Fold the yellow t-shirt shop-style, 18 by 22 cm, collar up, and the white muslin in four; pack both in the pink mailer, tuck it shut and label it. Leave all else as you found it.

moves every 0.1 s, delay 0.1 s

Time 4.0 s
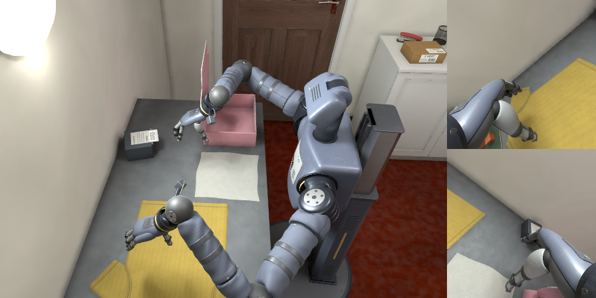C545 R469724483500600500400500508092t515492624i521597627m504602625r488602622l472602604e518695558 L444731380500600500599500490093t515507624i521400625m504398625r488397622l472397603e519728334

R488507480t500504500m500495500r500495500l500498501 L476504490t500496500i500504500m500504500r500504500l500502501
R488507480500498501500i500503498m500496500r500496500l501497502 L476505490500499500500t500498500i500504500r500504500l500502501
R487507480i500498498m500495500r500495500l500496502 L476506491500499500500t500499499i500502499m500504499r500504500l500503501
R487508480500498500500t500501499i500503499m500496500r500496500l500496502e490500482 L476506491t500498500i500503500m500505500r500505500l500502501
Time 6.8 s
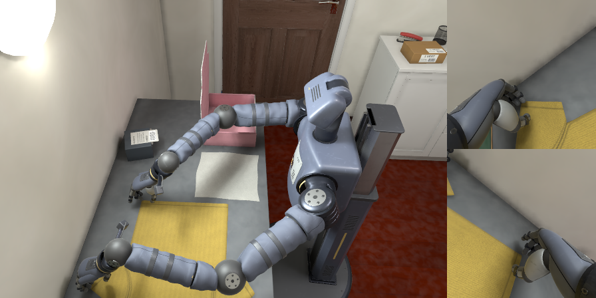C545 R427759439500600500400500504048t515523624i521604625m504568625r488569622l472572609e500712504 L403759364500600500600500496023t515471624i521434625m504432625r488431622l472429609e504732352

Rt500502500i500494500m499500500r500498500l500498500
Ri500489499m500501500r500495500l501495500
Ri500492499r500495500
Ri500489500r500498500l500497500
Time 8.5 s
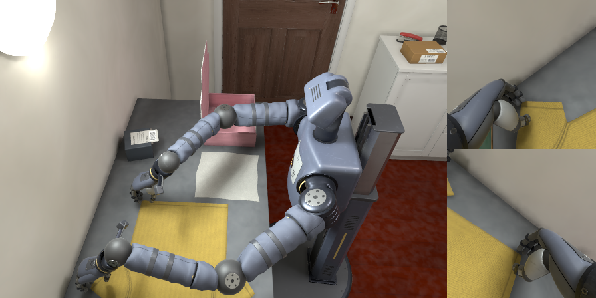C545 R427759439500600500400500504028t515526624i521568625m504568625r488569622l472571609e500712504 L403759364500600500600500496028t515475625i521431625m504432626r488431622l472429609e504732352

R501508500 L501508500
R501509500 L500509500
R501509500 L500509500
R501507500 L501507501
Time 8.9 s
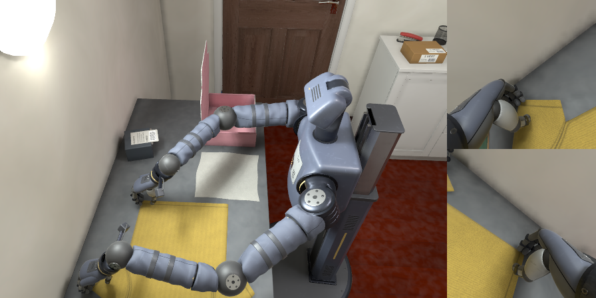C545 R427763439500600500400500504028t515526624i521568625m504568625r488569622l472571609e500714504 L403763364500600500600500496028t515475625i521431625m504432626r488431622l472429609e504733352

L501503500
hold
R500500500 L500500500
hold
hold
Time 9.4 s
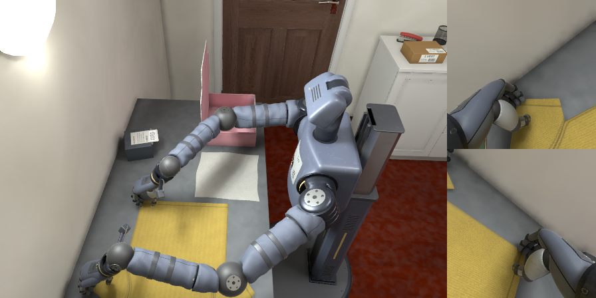C545 R427764439500600500400500504028t515526624i521568625m504568625r488569622l472571609e500715504 L403764364500600500600500496028t515475625i521431625m504432626r488431622l472429609e505734352

R500501500 L500501500
R500502500
R500503500 L500502500
hold
R501502501 L500502500
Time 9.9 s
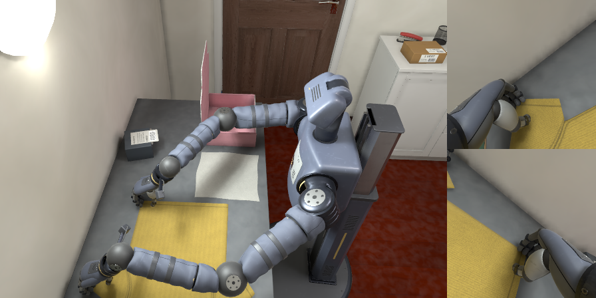C545 R427765439500600500400500504028t515525624i521568625m504568625r488569622l472571609e500715504 L403765364500600500600500496028t515475625i521432625m504432626r488431622l472429609e505734352

Rt500499500r500497500l500497500 Lt500498500i500502501m500502500r500503500l500503500
R501503500t501508498i499496499m500498499r500494500l500494500 L501502500t501493499i500501500r500506500l500506500
R501503500t501519495i499490498m500495499 L502502500t501486497i500505499m500504499r500506500l500506500
R502503500t503532488i499483495m500491497 L502503500t502478493i500510497m500507498r500505500l500505500
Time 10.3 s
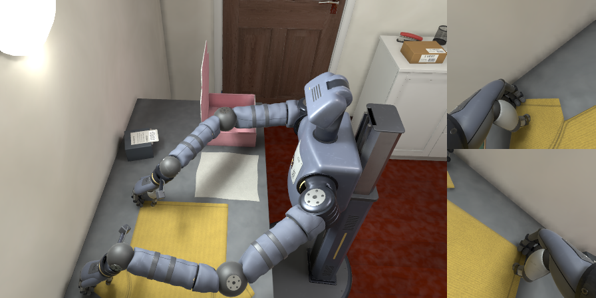C545 R428765439499600500400500504026t515527624i521568625m504568625r488566622l472568609e500715504 L404765364499600500600501496025t515473625i521432626m504433626r488433622l472431609e505734352

R502503500t504534483i499481493m500490497r500498500 L502503500t503475490i500513496m500508497
R502503500t503524487i500484494m500491497r500497500l501497500 L502502500t503478490i500513496m500508498r500502500l500502500
R502502500m500493498r500496500l501496500 L502501499t502482491i500512496m500506498r500502500l501502500
R502503500500500499500t503522488i499482493m501493498r500496500l500496500 L502502500t503482491i499513496m500505499r500503500l501503500
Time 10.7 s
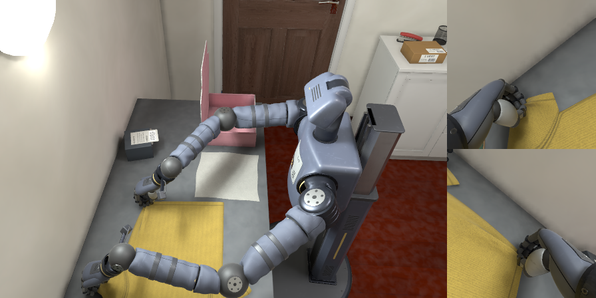C545 R428766439499600500400499504000t516547618i521560623m504559622r488562622l472564609e500716505 L404765364499600500600500496000t516454619i521440623m504441623r488438622l472436609e506735351

R502504499t503522488i498481493m501492498r500496500l500496500 L502503500t503480488i499516494m501505498r500503500l500503500
R503503499 L502503500t504481489r500503500l500503500
Rt504522487i500478492m500492497r500497500l500497500 L502503500t504478487i499519493m501506498r500503500l500503500
R502504500t503524486i499477491m500491497r500497500l500497500 L502504500t504477486i498520492
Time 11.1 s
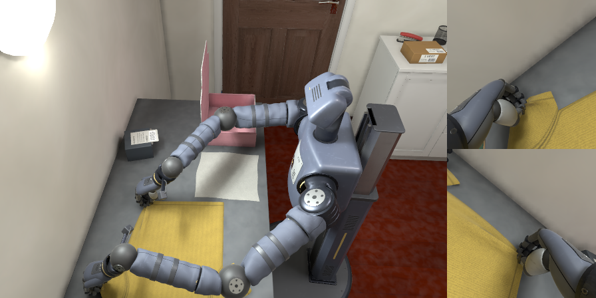C545 R429765439499600500400499505000t517548619i521561625m504557623r488557622l473559609e500716505 L405765364499600500600501496000t516450618i522440624m505445622r488442622l472440609e506736350

R503504500 L502504500m500506498
Rt504524486m501490497r500497500l500498500 L502504499t505476485i497521491r500502500l500502500
R502504500m501489496l500498500 L502504499m500507498
Ri492484493m501488495r500498500l500498500 L501504499500500499500t505476485i499522491
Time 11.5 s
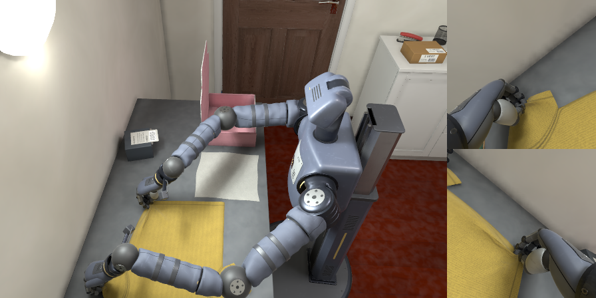C545 R430765439499600500400499504000t516553617i527553623m504557624r488554622l472556609e500716506 L406765364499600500600501495000t515449618i521440624m505446622r488444622l473442609e507736350

R500503500t503513491r500498500l500497500
Rt503509495m500496499r500498500 Lt505475484i498522491m500507497r500501500l500501500
R500501500t503509495i496492497m500496499r500498500l500498500 Lt504476485i492516493m500509497r500502500l500502500
Rt503509494r500498500 Lm500509496
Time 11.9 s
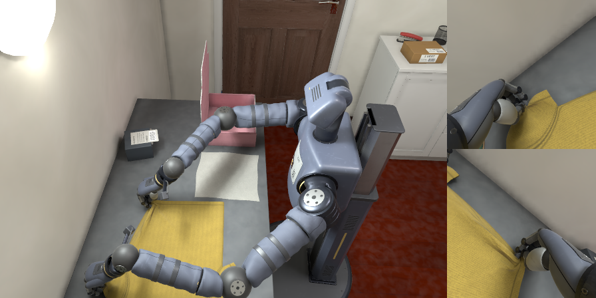C545 R431766439500600500400500504000t517565612i524544620m504548621r488552622l472553609e500716506 L407766364499600500600501496000t516447618i528448623m504446623r488445622l472444609e507736349

R499500500t504510494i497489495m501496499r500498500l500498500 L500500500500500500500t505476485i493515493r500502500
R499501500t506510493i499486493m501495498 L499502499i498520490l500501500
Li500521490m503510498
Rt506510493i499487493
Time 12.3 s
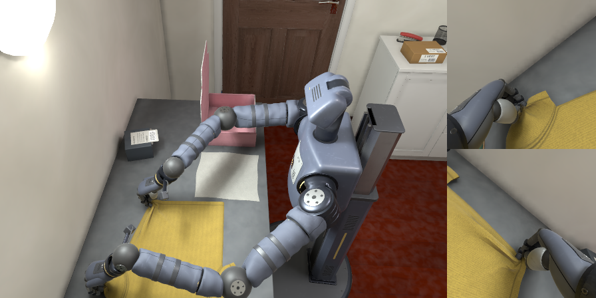C545 R431766439500600500400500504000t513565612i520546622m504548622r488549622l472551610e500716506 L407765364499600500600501495000t512446618i520443625m501445622r488448622l472446609e507736349

Rr500499500 Lt507476484
Rm501495498
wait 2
R500500500500500501500 L501500500500500501500
R501498500500500503500 L502496500500500502500
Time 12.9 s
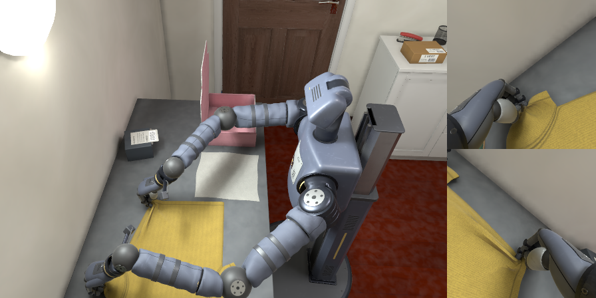C545 R431766439500600500400500504000t513565612i521545621m503548622r488548622l472551609e500716506 L406765364499600500600501496000t514446619i523445625m503445623r488448622l472446609e507736349

R502495500500499504500 L502492500500499503500
R502493500500499505500 L503489500500499504500
R502492500500499505500 L504487500500499505500
R502492500501499505500 L504487499500499506500
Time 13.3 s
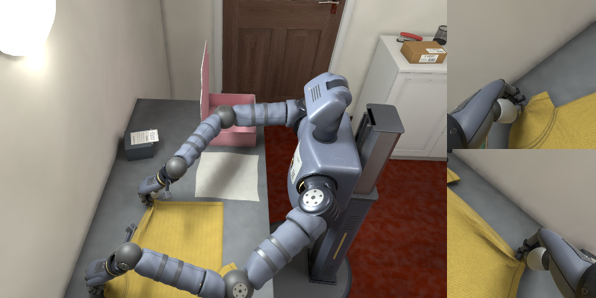C545 R431764439494600500400494504000t513565612i521545621m503548622r488548622l472551609e500715508 L407762364495600500600505496000t514446619i523445625m503445623r488448622l472446609e509737347

R502493500501500505500 L503488500500500505500
R502495500500500505500 L502491500500500503500
R501497500 L501494501500500502500
hold
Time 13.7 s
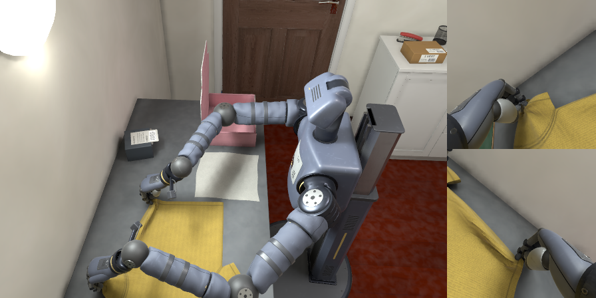C545 R432761439487599501401487503000t513565612i521545621m503548622r488548622l472551609e500714510 L408757364488599500599512497000t514446619i523445625m503445623r488448622l472446609e512737344

R500499500 L501499500
hold
hold
L500500500
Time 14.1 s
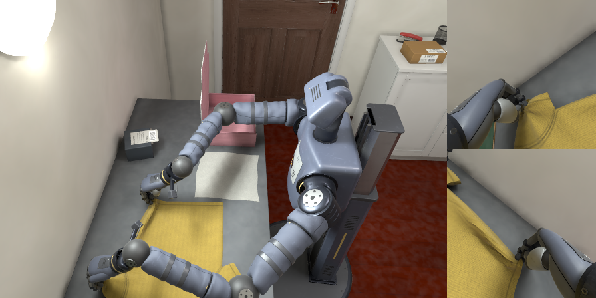C545 R432761439486599500401486503000t513565612i521545621m503548622r488548622l472551609e500714510 L409757364487599500599513497000t514446619i523445625m503445623r488448622l472446609e513737344

R500499501t506509494i499489494
R499496500500500499500t504498502i499496498m501499499r500503500l500502500
R498492500500500497500t502480510i500507503m501506502r500507500l500505500
R498490500500500496500t502472512i501512504m500509503r500508500l500507500
R497491501500500496500t501469512i501513503m500511503r500508500l500509500
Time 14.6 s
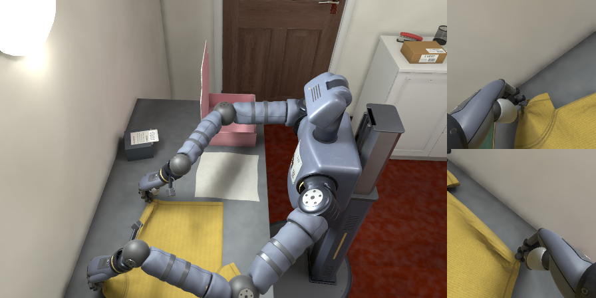C545 R431758439489599500401489503000t514565612i521548623m504549623r488553622l472554609e500713510 L409757364487599500599513497000t514446619i523445625m503445623r488448622l472446609e513737344

R497493501500499497500t501469512i500511502r500506500l501506500
R498495501500500498500t501468512i500512503m499512503r500506500l500506500
R498496500500500498500t501467512i500514503m499512503r500505500l500505500
R497496501500500497500t500466513i502516503m499513503
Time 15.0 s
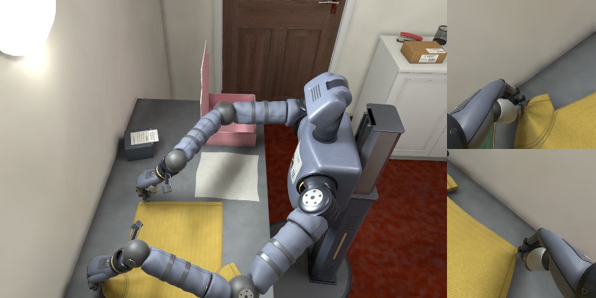C545 R430756439494600500400494503000t514563612i521548622m503553623r488561622l472562609e500711508 L409757364487599500599513497000t514446619i523445625m503445623r488448622l472446609e513737344

R497496501500500497500t500465513i503519503m500511502r500504500l500505500
R498496501500500498500i502518504m500509502r500502500l500502500
R498497501500500498500t500470509i501516503m500508501r500504500l500504500
R497497501500500498500t500490501i499506500m501504500
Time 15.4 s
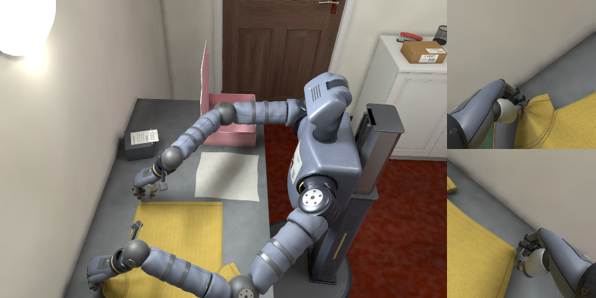C545 R429754439498600500400498502019t513531625i523565624m503565625r488565622l472567609e500710507 L409757364487599500599513497000t514446619i523445625m503445623r488448622l472446609e513737344

R497498501499500498500t501494500i499505500m501504500r500504500l500504500
R498498501t501497499i499502500
Rt501499499
hold
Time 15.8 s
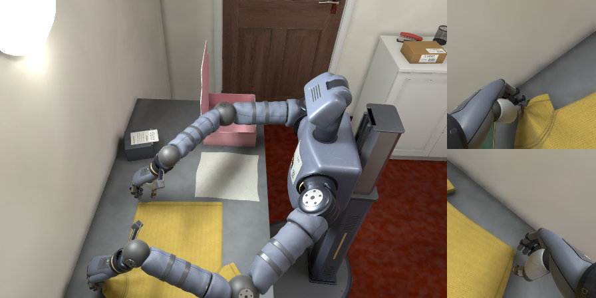C545 R428753439500600500400500502031t514523625i522570625m504569625r488569622l472571609e500710506 L409757364487599500599513497000t514446619i523445625m503445623r488448622l472446609e513737344

hold
Rt501501500i499499501
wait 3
R497503499i500499500
R494506498t500501500r500499500l500499500
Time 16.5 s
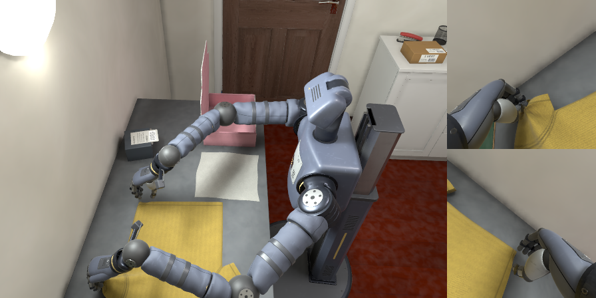C545 R428753439500600500400500502030t515525624i521569626m504569625r488570622l472571609e500710506 L409757364487599500599513497000t514446619i523445625m503445623r488448622l472446609e513737344

R493508496i500498500m500499500
R492509495m501500500r500498500l500498500
R491510495t501506499i500496499m500498500r500498500
R492511495t500502500i500498500m500497500r500498500l500498500
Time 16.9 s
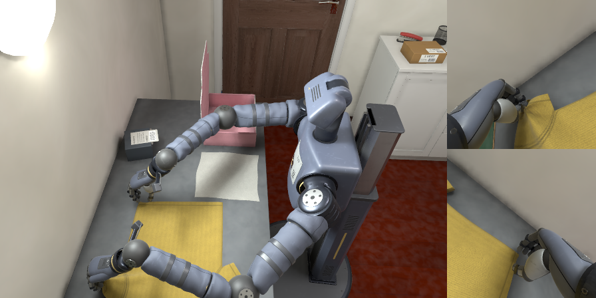C545 R425757438500600500400500502028t515525624i521568626m504569625r488568622l472570609e500712502 L409757364487599500599513497000t514446619i523445625m503445623r488448622l472446609e513737344

R494512497t500505499i500497500m500498500
R496513498t500499500i500500501m500498500
R497512499
R499509500i500501500
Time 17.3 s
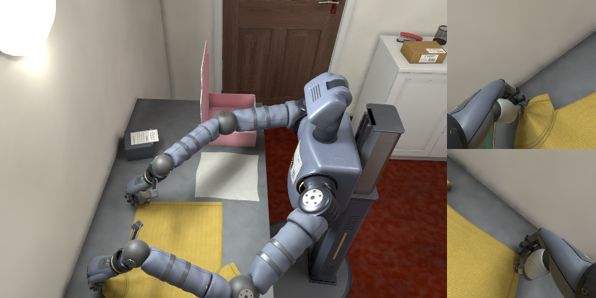C545 R422762436500600500400500503021t515530624i521565626m504566625r488567622l472569609e501715497 L409757364487599500599513497000t514446619i523445625m503445623r488448622l472446609e513737344

R500505500
hold
hold
hold
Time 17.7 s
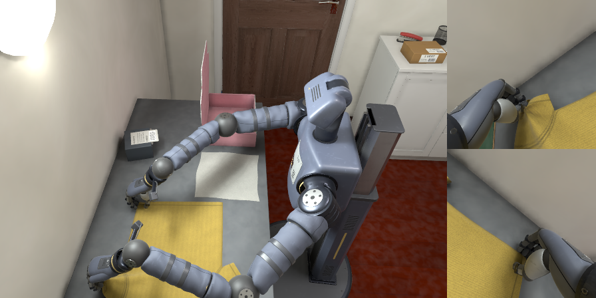C545 R422765436500600500400500502023t515528624i521566626m504566625r488567622l472568609e501716497 L409757364487599500599513497000t514446619i523445625m503445623r488448622l472446609e513737344

R500500500
R500501500
R500502500
hold
R500502500
hold
R501502500t500502500i500497499m500499500r500493500l500493500
R502503500t501508498i500494498m500497499
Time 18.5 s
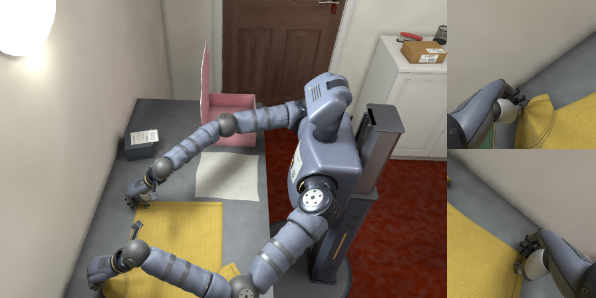C545 R422765436500600500400500502023t515528624i521566626m504566625r488567622l472568609e501716496 L409757364487599500599513497000t514446619i523445625m503445623r488448622l472446609e513737344

Rt501514497i500491498m500496499
R502503501t502515496i499492498m500496499
Rm500497499r500499500l501499500
R502502500t501507498i500496499m500497499r500498500l501498500
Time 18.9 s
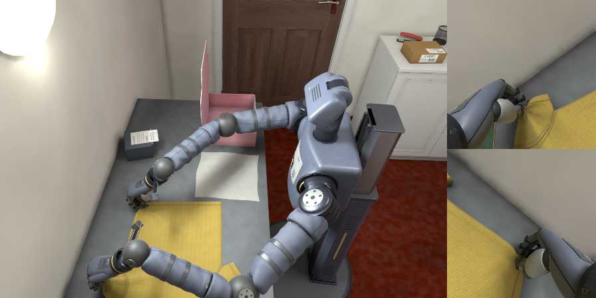C545 R423766436500600500400500502005t516540621i521557624m504562624r488560622l472562609e501717497 L409757364487599500599513497000t514446619i523445625m503445623r488448622l472446609e513737344

R502502500m500497499r500497500l500497500
R502503501i500495499m500497500
R502503501t500505498r500498500l500498500
R503504500t500506498m500498500r500498500
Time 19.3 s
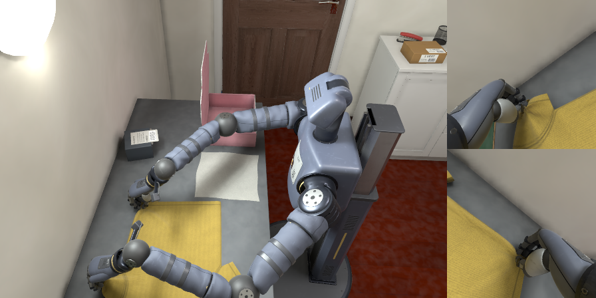C545 R423766436499600499400499502001t516542621i521557624m504559624r488557622l472559609e501717498 L409757364487599500599513497000t514446619i523445625m503445623r488448622l472446609e513737344

Ri500494498m500498499l500498500
Rm500498499r500498500
Rt501507498
Ri499493498
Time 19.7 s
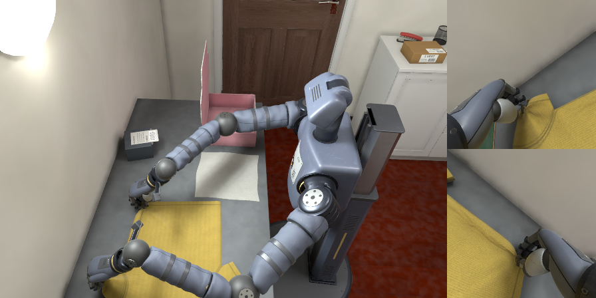C545 R424766436499600499400499502000t516543621i521557624m504558624r488554622l472557609e501717499 L409757364487599500599513497000t514446619i523445625m503445623r488448622l472446609e513737344

Rm500498500
Rl500499500
R501504501501500499500i500492498m500497500r500499500
Rt501508497
Rl500499500
R501504500500500500500i499492498m501497499r500499500 L500499500
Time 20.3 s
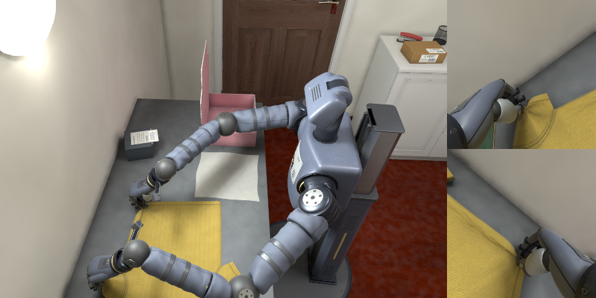C545 R424765436499600500400499502000t516542622i521557625m504556624r488553622l472556609e501717498 L409757364487599500599513497000t514446619i523445625m503445623r488448622l472446609e513737344

R502501500500500502500t500509497l500499500 L502495500500500502500
R503498500501500504500i499492497r500499500 L505491500500500504500
R503494501501500507500t501510497i500491497m500497499r500499500l501499500 L508488499500500505500
R504491500500500509500t501510496r500499500l501499500 L510486500500500505500
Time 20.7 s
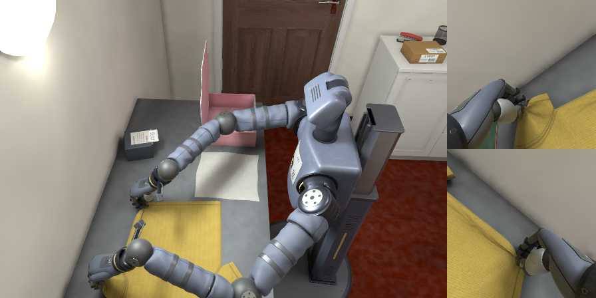C545 R425765436495600501400495502000t516542622i521556625m505555624r488552622l472555609e501717500 L410754364483599500598517497000t514446619i523445625m503445623r488448622l472446609e514737342

R506490500500500509500r500499500l500499500 L512485500500500506500
R507490500500500510500t501511496i499491497m500497499r500499500l500499500 L514486500501500506500t506475483
R507491500500500511500 L516487499501500507500
R508492500500500511500r500499500l500499500 L517487499500500507500
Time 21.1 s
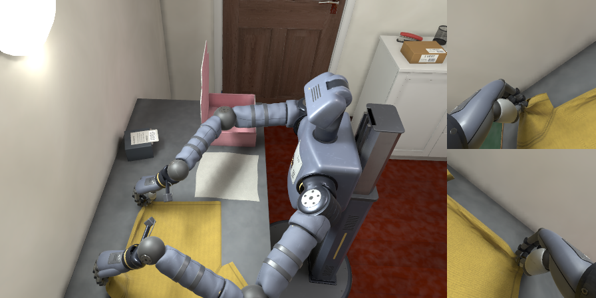C545 R426760436479598500402479502000t516542622i522555625m504555624r488551622l472553610e500716506 L415748364474597501597526497000t514447619i523445625m503446623r488448622l472446609e520737337

R509493500501500511500i499490497m500496499 L519488499500500507500
R509494500501500511500r500499500l500499500e500496508 L520490499501500507500
R510496499500500510500t501512495 L520492500501500506500e524494483
R509497500500500510500i499490496m500496498r500499500l500499500 L520494499500500506500r500501500
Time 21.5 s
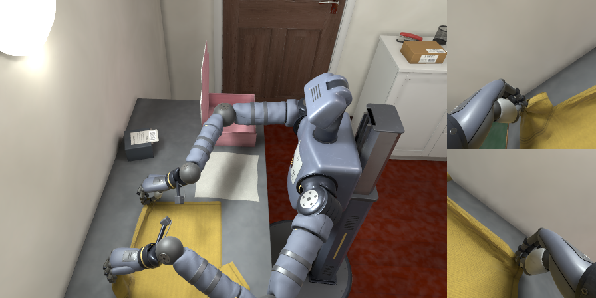C545 R430757436463593501407463502000t516542623i521555626m504554625r488550622l472552610e500715511 L423743363463593501593537498000t514447619i523445625m503446623r488448622l472446609e529737330

R508498500501500509500 L519496499500500506500
R508499500501500508500 L517498500500500505500
R507499499500500507500 L514498499500500504500
R506500500500500506500 L512499500500500503500
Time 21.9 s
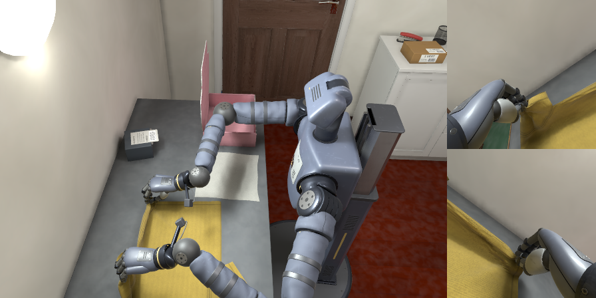C545 R433756436451587501413451502000t515542623i521554626m504554625r488550622l472552610e500716513 L431741363455589501589545498000t514447619i523445625m503446623r488449622l472446609e539733323

hold
R501500500500500501500 L502500500
hold
hold
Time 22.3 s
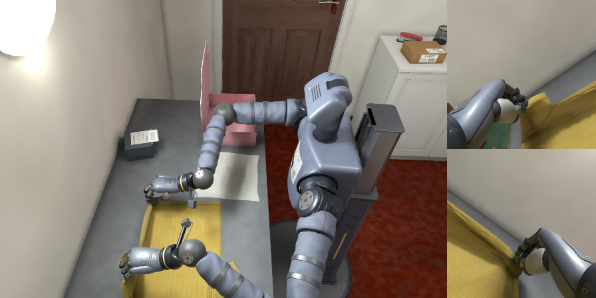C545 R434756436447585501415447502000t515542623i521554626m504554625r488549622l472551610e500717513 L433741363454589501589546498000t514447619i523445625m503446623r488449622l472446609e543731321

hold
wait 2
R501500501 L504500500500500501500
R502500501500500501500 L510501500500500502500
R504500500 L513501500500500503500
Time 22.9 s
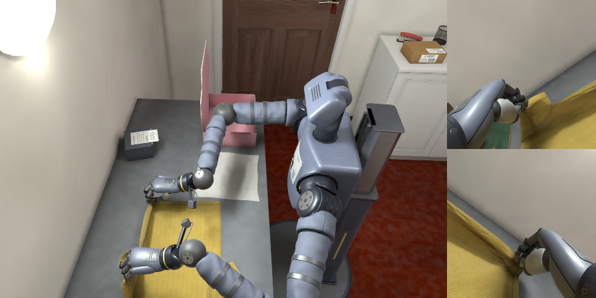C545 R434756436447585501415447502000t515542623i521554626m504554625r488549622l472551610e500717513 L434741363453588501588547498000t514447619i523445625m503446623r488449622l472446609e544730321

R505501500500500501500 L515502499m501510497
R505501500500500502500 L516504499501500502500
R505501500 L516505499501500503500l500501500
R505502500500500501500 L517506499500500503500
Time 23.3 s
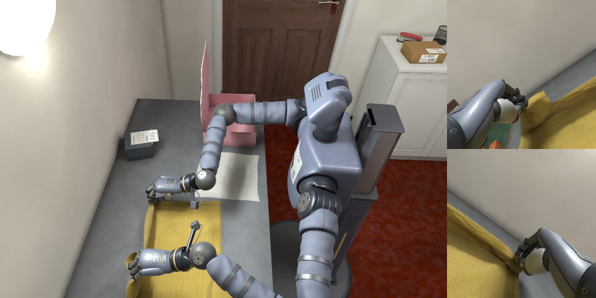C545 R436756436445584501416445502000t515542623i521554626m504554625r488549622l472551610e500717514 L440742363450587501587550498000t514444618i522446624m503447623r488449622l472446609e552723317

R505503500500500501500 L518507500500500503500m502510495l500501500
R505503500500500501500 L517509502500501503500r500501500
L511507501t507480486i497517492
Lt506480486r499500500
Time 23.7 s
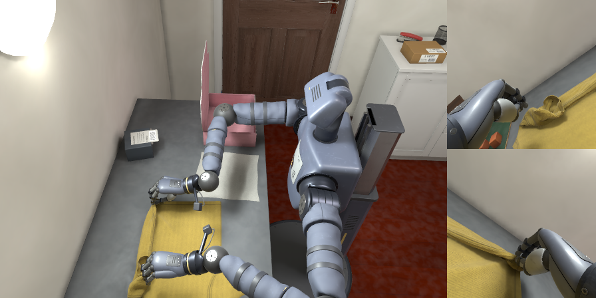C545 R438757436444583501417444502000t515542623i521554626m504554625r488549622l472551610e500718514 L447745363446584501584554497000t514442617i522448623m503447624r488449622l472447609e558702315

Lt506480486
hold
Lt504488492i497511496m501507497
L500499501t503491494i498509497m501506497
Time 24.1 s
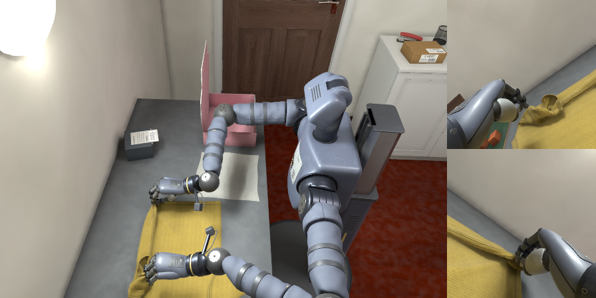C545 R438758436444583501417444502000t515542623i521554626m504554625r488549622l472551610e501718514 L448746363446584501584554497000t515441616i523450623m504448624r487449622l472447609e559700315

L496499503500500498500t501499498i499506498m500504498r501498500l500498500
L493499504500500497500t499513503i499498501m500498500r501495500l500495500
L491500503500499496500t498522506i499493503m500495501r500493500l500494500e493545499
L491500505500499495500t498523506i499491504m500492502r500493500l500493500
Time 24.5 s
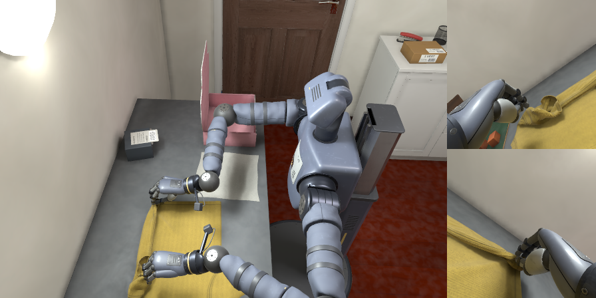C545 R438758436444583501417444502000t515542623i521554626m504554625r488549622l472551610e501718514 L446745364448585501585552497000t515444617i524449624m504448624r488447622l472445609e557705315

L491499507500500494500i500491503m500492502r500495500l500494500
L490499509499501494500t499515503i500493501m500493501r500495500l500495500
L489499509499500493500t500507501i499494500m500496500r500496500l500496500
L490500509500500493500t501504501i499495499m500497500r500497500l500497500
